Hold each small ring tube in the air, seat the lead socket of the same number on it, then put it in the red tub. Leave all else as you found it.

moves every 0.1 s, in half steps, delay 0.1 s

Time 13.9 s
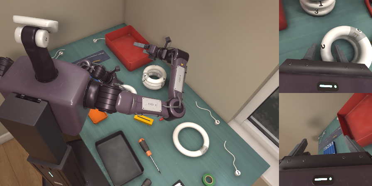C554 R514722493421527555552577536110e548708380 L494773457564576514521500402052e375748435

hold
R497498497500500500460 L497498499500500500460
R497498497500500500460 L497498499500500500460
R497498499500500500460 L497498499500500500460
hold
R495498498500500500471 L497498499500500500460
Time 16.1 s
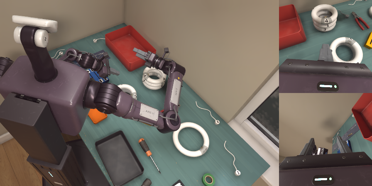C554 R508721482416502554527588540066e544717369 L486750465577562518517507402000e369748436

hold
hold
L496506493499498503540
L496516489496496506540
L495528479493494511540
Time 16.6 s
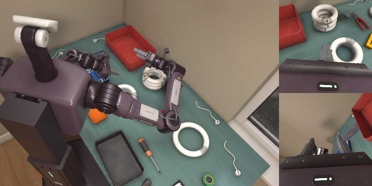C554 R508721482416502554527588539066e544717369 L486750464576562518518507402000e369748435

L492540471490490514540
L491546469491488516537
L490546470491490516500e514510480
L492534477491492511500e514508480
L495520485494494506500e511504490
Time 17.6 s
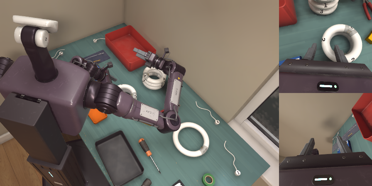C554 R508721482416502554527588539066e544717369 L484764456563575518528500404052e372750430

L504506501
L510512503
L516520505
L521528505
L523530507
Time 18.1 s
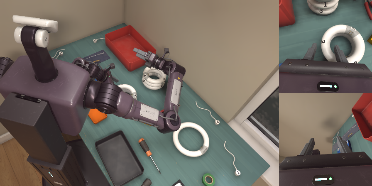C554 R508721482416502554527588539066e544717369 L488769457563576518528500404052e372749433

L523528507
L519522506
L511516502
L504508501
hold
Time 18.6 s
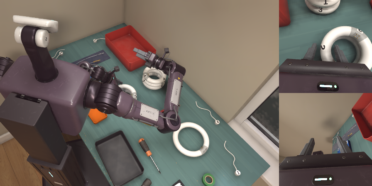C554 R508721482416502554527588539066e544717369 L493775458563576518528500404052e373748436

hold
L497498499500500500460
L497498499498500501460
L497498499500500500460
hold
L497498499499500498460
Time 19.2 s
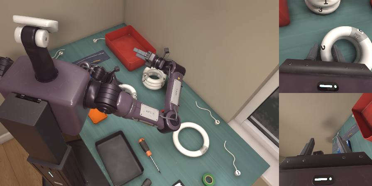C554 R508721482416502554527588539066e544717369 L493775458563576518528500404035e374747436

L497498499499500498490
L497498499500500500490
L499498498500500500490
L499498498
hold
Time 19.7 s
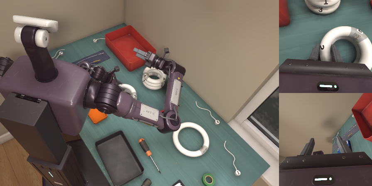C554 R508721482416502554527588539066e544717369 L493775458563576518528500404032e374747436

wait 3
R498498494501500502500 L497490499e508504493
R496496489499498504500 L497482499
R493494481500494506500 L497466499
R493492475501492510500 L496450499
R491492469501492515500 L487440505501502496500
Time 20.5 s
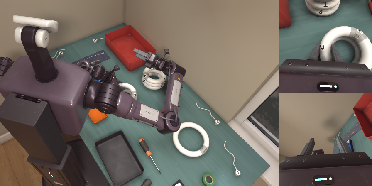C554 R508720480415499552524589540066e544718368 L493771458563575518528500404032e375748435

R490490463501490515500 L476436510502506489500e501504491
R487490462501488515500 L460434520504508482500e478504493
R485490463499490515500 L450436526505510477500e459504497
R480490460499490515500 L445436532504512473500e448500501
R474490456501490515500 L443434532505512473500e448498501
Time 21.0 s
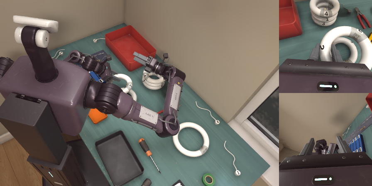C554 R506718471411487544508591542066e542720364 L485754463573566516522499402032e372749433

R469490454501490515500 L452428531507512472500e456496502
R465490453501490515500 L462426532507514470500e468494507
R463490454501490515500 L475420532505514471500e484492514
R464492455501490515500 L485416531505512471500e498490520
R469492458502492512500 L493422528505512473500e505490520
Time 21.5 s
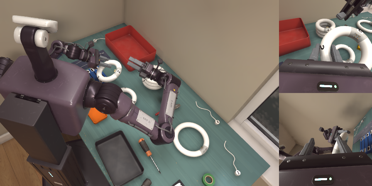C554 R498716459410475536491590542066e537725357 L474734472590544509510500400032e361748434

R473492465501492510500 L493432523505510477500e508490518
R478494474501494508500 L494452515503506484500
R486496484499496504500 L497470510503504490500
R493498492 L497486503
L498494501499500498500
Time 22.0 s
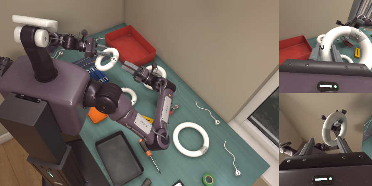C554 R492715452411467531481589541066e533728352 L473719478596527502502503400032e362746438

R497498497 L497498499
hold
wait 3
R495498498
hold
hold
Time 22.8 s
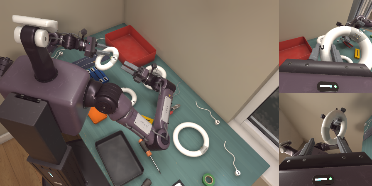C554 R491715451411467531481589541066e532728352 L473718478596526502502503400032e362746438

hold
R490494501
R479490505
R467486507
R459484510500502500500
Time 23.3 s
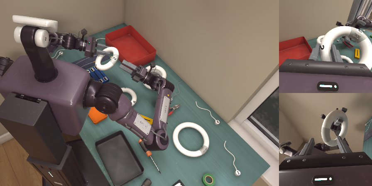C554 R488714452411467531481589541066e531729352 L473718478596526502502503400032e362746438

R458482512
R460484512
R467486509
R477490506502502499500
R486494503
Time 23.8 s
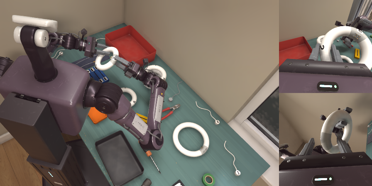C554 R478710456411466531481589542066e526735355 L473718478596526502502503400032e362746438

R493496498500500500500
hold
hold
R497500499500500500460
R497500499500500500460
R497498499500500500460
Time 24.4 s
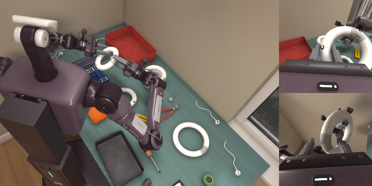C554 R478709456411466531481589542063e526736355 L473718478596526502502503400032e362746438

R497498499500500500460
R497498499500500500460
R499498498500500500466
R499498496
hold
hold
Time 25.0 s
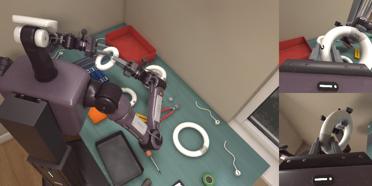C554 R478710456411466532481589541030e526736355 L473718478597526502502502400032e362746438

hold
L496500501500500500516
hold
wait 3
R497498499
L493498498
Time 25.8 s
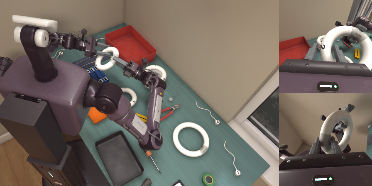C554 R478709456411466531481589542030e526736355 L473718478597526502502502400048e362746438

L486496496
L472492497
L455490499
R499498496 L440494504499496503500e441488501
R502498495 L427502515498490505500e429486497
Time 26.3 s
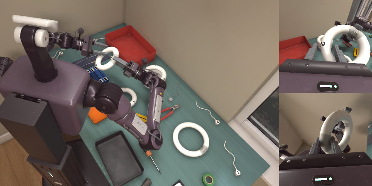C554 R478709456411466531481589541030e526736355 L467717478596526502502502400048e358746438

R510498492503502501500 L417518531494482508500
R523496488 L408536546492474513500
R525500485501502504500 L414542545491472516500
R528498482501502504500 L415546548491472518500e454490476
R530498481503502503500 L414548551491470518500e460490476
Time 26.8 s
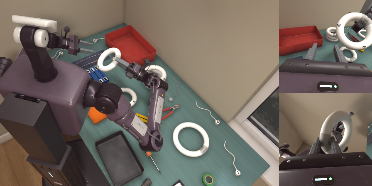C554 R482710454412465532480588542030e526735353 L446723487592535518520497402048e340743433

R530500483503502503500 L412548551489470517500e461490478
R530500483501502504500 L411548550489470517500e464488481
R530500483501502504500 L413546549491470516500
R530500483501504504500 L413546549491470516500
R531500481503504503500 L411548550489470517500
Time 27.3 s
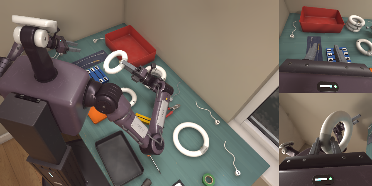C554 R491710449414462534479587544030e527732347 L420738502575553539549493413048e328739425

R531500481503502503500 L411548550489468517500e481488494
R530498483501502504500 L413548547491468518500e485490494
R530500483501502504500 L413546547491470518500e485488499
R532500483503502503500 L410546546489470517500e485486505
R530500483503502503500 L415550542490472514500e489488504
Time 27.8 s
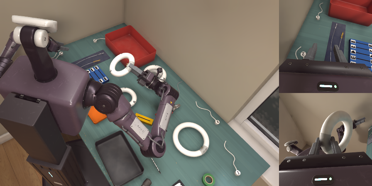C554 R499710445416459536478586546030e528729344 L398750515555566551571495430048e323736424

R530498483501502504500 L426556538492474513500e494494502
R528498482501502504500 L440558529494478513500e499500498
R526498485503502503500 L456558519494486508500e502506495
R521500487503502503500 L472550512498492505500
R514500491 L486534507499494503500
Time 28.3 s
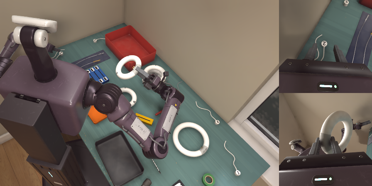C554 R508711441418456537476584548030e530726341 L380765525536576555585499447048e322735423

R506498494 L492518503
hold
L499500496501500502500
hold
L499498498
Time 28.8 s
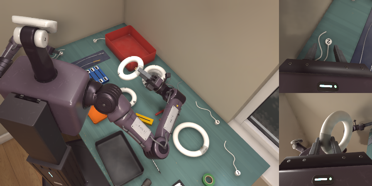C554 R510711440419455537476584549030e530725341 L378771526533577555586500449048e322736422

L504502501
L513510502
L519518506
L521524512500498500500
L518526515
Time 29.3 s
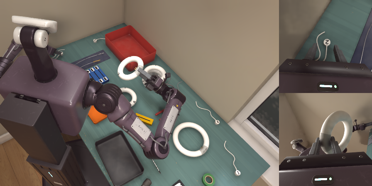C554 R510711440419455537476584549030e530725341 L381774527533577555586500449048e324737424

L514526516
L510522516
L508516510
L504508505
hold
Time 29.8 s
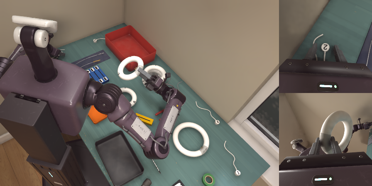C554 R510711440419455537476584549030e530725341 L385780531532577555586500449048e327738426

hold
hold
L497500499500500500460
L497500499500500500460
L499498498500500500460
hold
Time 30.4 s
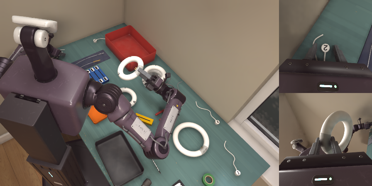C554 R510711440419455537476584549030e530725341 L385780532532577555586500450047e327738426

L499498498500500500460
hold
hold
hold
R494498502 L499494498
R488498508506502498500 L499488498
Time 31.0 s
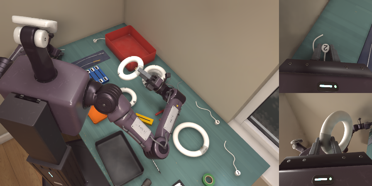C554 R510711440419455537476584549030e530725341 L385780531532577555586500450023e327738426

R474498517514504497500 L497474499e506500504
R458500531520506495500 L497456499
R443502543525506493500 L501444496499500496500
R433502551531508491500e499530551 L504438492499500492500
R428500556533510491500 L508436487499500485500
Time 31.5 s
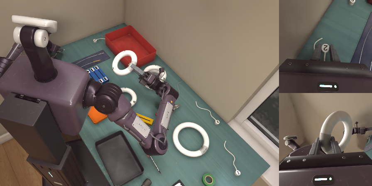C554 R499711449418453532482575564029e530728346 L385770531533576555586498450023e328737428

R427500557535510492500 L514438478499500477500
R426502555535510492500 L517442471497500472500
R428502556535510490500 L521446468497502467500e506512485
R428502556535510490500 L522444467496502465500e500508481
R428504556535510490500 L522444465496500465500e484496478
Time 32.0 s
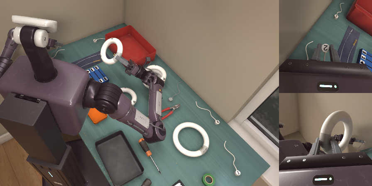C554 R478712467416450522494548588030e531734368 L390752524553566553582473450023e327738425

R427504557533508491500 L522444465496500465500e488500477
R427502557535510490500 L522444465496500465500
R428502556535510490500 L522444467498500465500e502510476
R428504556535510490500 L522444467498500465500e493502473
R427504557535510490500 L522442467496500465500
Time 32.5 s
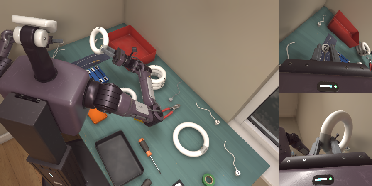C554 R460713481414451514504521598030e530734386 L396739516570549552571449452023e325739419

R427504557535510490500 L520442466496500465500
R429504558535510490500 L520442466498500465500
R428502556535510490500 L522442467498500465500
R428502556535510490500 L522442467497502467500
R429504558535510490500 L522442467497502467500
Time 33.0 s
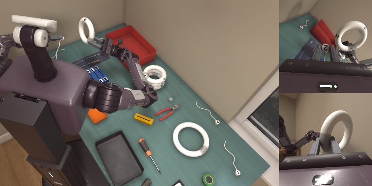C554 R441714498410456506513487598030e523729410 L401723507582525551551427454024e329744411

R432504555533508491500 L525452474498500469500
R439502549529508492500 L533464484498500475500
R454502537523508494500 L539478495499500484500
R472500522515504495500 L542490505e530514513
R486498509508502497500 L536498507501500497500
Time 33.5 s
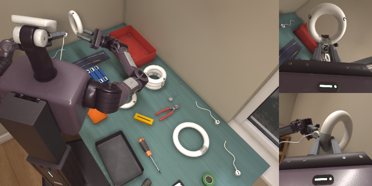C554 R425716511408462501517461591030e511720428 L409713503586508550533417456024e337749407

R496498501 L525502506
R499498498 L513502502
hold
hold
hold
L501498497
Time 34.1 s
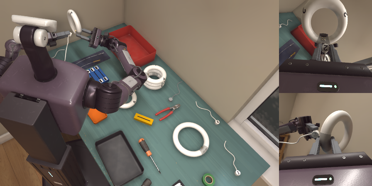C554 R423716512407463501517459590030e509719430 L414714505586507550533417456024e341750409

hold
hold
R505498496 L503498497
hold
R504498494
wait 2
L503494509
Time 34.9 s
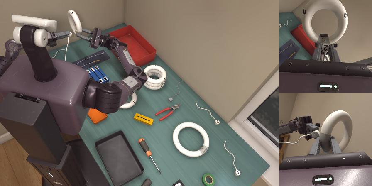C554 R424716512407463501517460590030e509719430 L414714505586507550533417456024e341750409

L505492526499500498500
L509490537499500496500
L511492538497500497500
L515496525
L515500506
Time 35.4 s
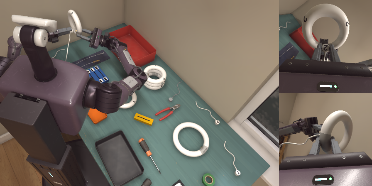C554 R424716512407463501517460590030e509719430 L416712512586506550531415457023e341749417

hold
L502500495
hold
hold
hold
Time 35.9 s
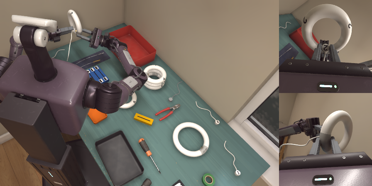C554 R424716512407463501517459590030e509719430 L418713513586506550531415457023e342749418

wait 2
L503498497500502500504
L506500498
L508500499
L509500497
L511500496
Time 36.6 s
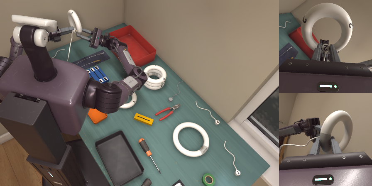C554 R424716512407463501517459590030e509719430 L419713514587506549531415457024e342749419

L513502495
L517504494
L521506493
L525508493
L529510492
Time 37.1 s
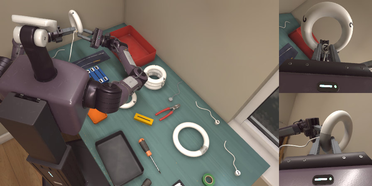C554 R425716512407463501518460590030e510719430 L421714513586506550531415457024e344750418

L528510490
L526508491e520506504
L524508490e516504505
L520506491
L508500491
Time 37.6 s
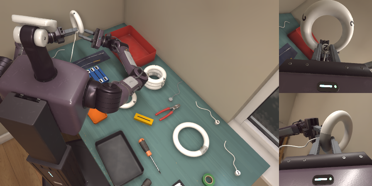C554 R427717512407462502518460590030e510719430 L423715514586505551531415457024e346751417

L494494494
L486490496
R490494497 L484490497
L489492498
L495494498501500497500
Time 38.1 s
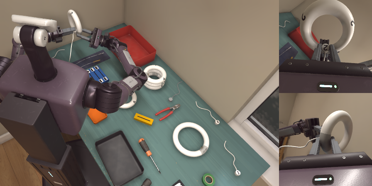C554 R424716512407463501517460590030e509719430 L420714513587507549531415457024e343749418

hold
hold
hold
L497496499500500500510
L497496499500500500509
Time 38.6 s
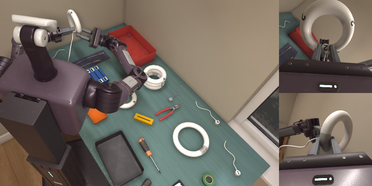C554 R423715512407463501517459590030e509719430 L420714513587506549530415457024e343749419

hold
hold
hold
hold
hold
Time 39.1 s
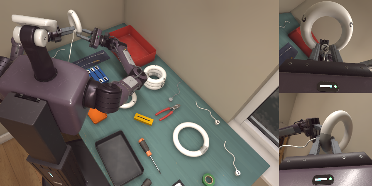C554 R424716512407463501517460590030e509719430 L419713513587506549530415457033e343749419

L498498494
L493498492
L485496488
L478496484
R506498498501502497500 L473498482
R513500500500504494500 L473498484501498502500
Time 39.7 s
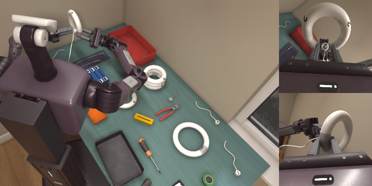C554 R424716512407463501517459590030e509719430 L416713511587506549530415457033e341749416

R523502500497508486500 L483502493502496506500
R532506502497512480500 L492504503503496509500
R542508505497514473500 L500506513503494514500
R547510507496514470500 L507510521501494516500
R549510508496516470500 L508510525502492518500
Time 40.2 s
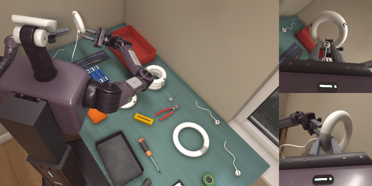C554 R431718513403478510519459589030e519716426 L412714511584511552537418457033e338748415

R549510506496516470500 L506510523504492518500
R551508506494516470500 L507510521503492516500e505496526
R551508506496516470500 L508512523501492516500
R551510506495516468500 L508510523502492518500
R549510508495516468500 L508510523504492518500
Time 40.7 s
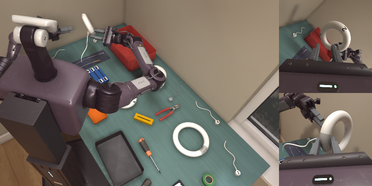C554 R446721516404510527520457588030e533704419 L414718519577524559555427458033e337745424

R549508508496514470500 L506510523504492518500
R551510506496514470500 L506510523504492518500
R553508507495516468500 L506510523501492516500
R553508505495516468500 L508510523501492516500
R553506507496516470500 L506508523503492516500
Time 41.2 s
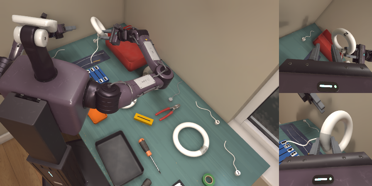C554 R458724518415537538520456588030e538696416 L416721526569533565567438461033e337743429

R551508508496516470500 L505508521503492516500
R553504513496516470500 L506506517505496513500
R552500516495516468500 L508502510508502510500
R551496520495516468500 L510500503508508504500e509500508
R552494522496516470500 L508496499508512499500e508502504
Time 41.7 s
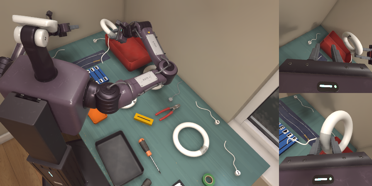C554 R473726522436561547520454587030e540686416 L418723531561539569577449461033e338741434

R553494524496516470500 L509494497508516499500e503498503
R553494524495516468500 L509494497508516499500
R553494524495516468500 L509494497508516497500
R553492524495516468500 L509496495508514497500
R555490523495518468500 L505498496506508498500
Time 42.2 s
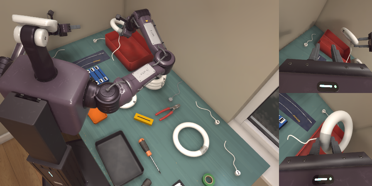C554 R488725529464578551520453586030e535676422 L421722531571534562570452447033e339741435

R554490522496516470500 L503498497504506499500
R549490519497514472500
R542492517498512475500
R529494511499510484500
R516494505499506490500
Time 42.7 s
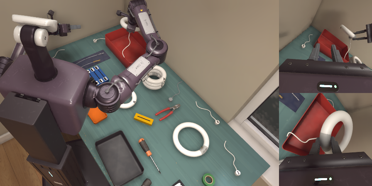C554 R503723536496587550519452585030e526668430 L422722531574531560567453442033e339741435

R508496499
hold
hold
hold
hold
